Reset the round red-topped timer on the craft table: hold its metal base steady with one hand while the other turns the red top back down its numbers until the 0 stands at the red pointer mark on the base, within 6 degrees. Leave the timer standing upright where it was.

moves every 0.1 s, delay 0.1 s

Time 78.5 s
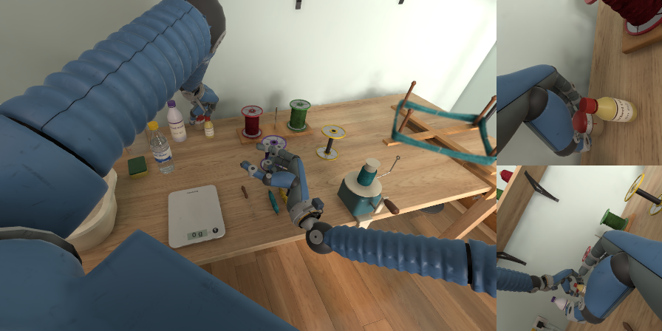C542 R506621393414486548549500587048t527524698i527626700m511570620r482565607e622588274 L441642497456586528446500416053t526469698i542389700m511390699r482435598e475518367 E530542

L505443490r500499496e490459492
L507434486e495453486
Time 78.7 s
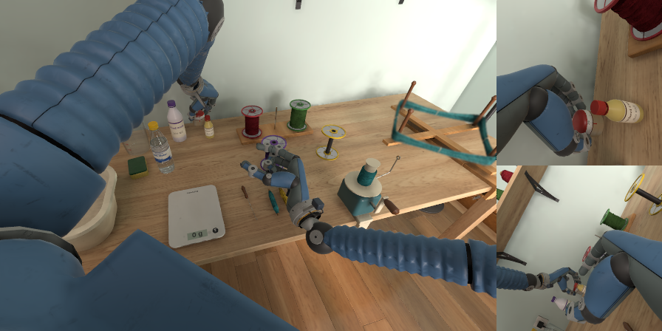C542 R506621393414486548549500587048t527524698i527626700m511570620r482565607e622588274 L441634496456585528446501416053t526469698i542389700m511390699r482434595e474511366 E530542

L512429480r500499496e501450481
L516430474e508451475
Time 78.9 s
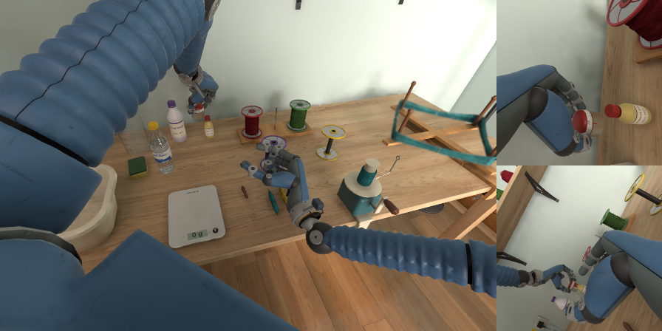C542 R506621393414486548549500587048t527524698i527626700m511570620r482565607e622588274 L443623495456585529446501416053t526469698i542389700m511390699r482434593e475502362 E530542

L521435465r500498497e516453470
L525441458e524457465
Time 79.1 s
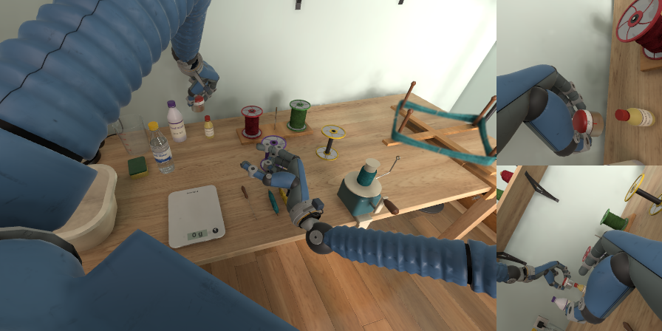C542 R506621394414486548549500587048t527524698i527626700m511570620r482565607e622588275 L446613490457585529446501416053t526469698i542389700m511390699r482433591e476492357 E530542

L529450450499498500500e531461460
L533460444499497500500
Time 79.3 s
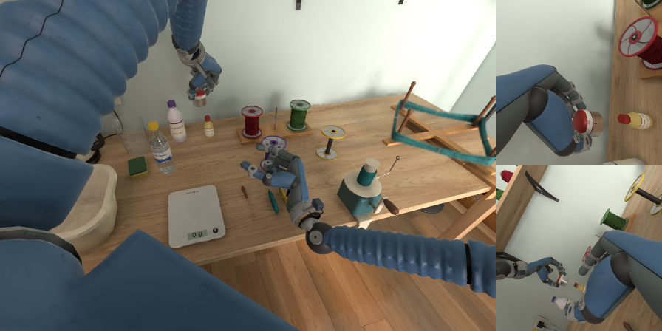C542 R506621394414486548549499587048t527524698i527626700m511570620r482565607e622588275 L450604484457585529446501416053t526469698i542389700m511390699r482432591e480484350 E530542

L536471438498494500500
L537481434498492501500
